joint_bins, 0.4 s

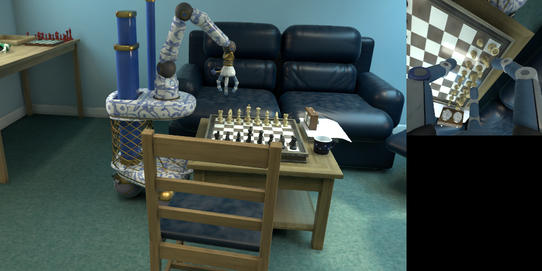R joints 44 17 58 124 -19 49 -61, 409 46 256, -1 0 -100, 6 100 0, 71, tips 0 -44 147, 38 22 147, -38 22 147. Torso joints 289. Base. Camera 471 -2176 839, -8 93 -36, 99 10 3

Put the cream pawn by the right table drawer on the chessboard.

done
